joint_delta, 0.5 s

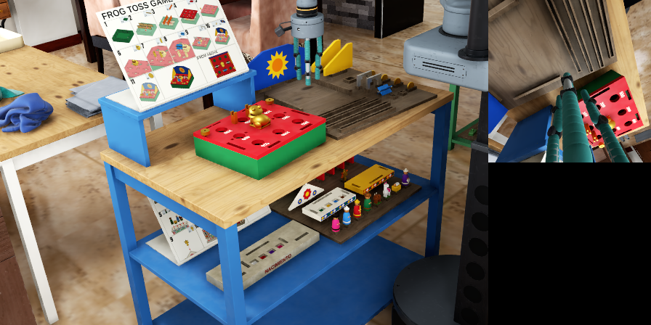R joints 50 -89 51 83 -14 52 105, 502 162 148, 1 1 -100, -98 -20 -1, 50. Torso joints 852. Base. Camera -751 1508 816, 68 -57 -46, -67 -74 -8

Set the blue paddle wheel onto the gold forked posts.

R662458447657537383362500
